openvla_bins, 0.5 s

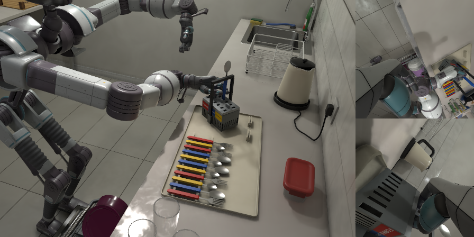R 197 -115 1385, 50 41 -77, 86 -36 37, 2, tips 19 42 153, 24 74 155, 9 55 80. L 35 -377 1568, -17 54 -83, 6 -83 -55, 29, tips 22 -34 153, 30 -82 155, 6 -83 154. Base. Camera 1699, 7 -83 -56

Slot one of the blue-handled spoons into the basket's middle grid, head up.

128 128 128 128 128 128 14 129 125 128 128 131 128 128 128 128 128 128 128 128 128 128 62 128 128 128 128 128 128 128 128 128 128 128 128
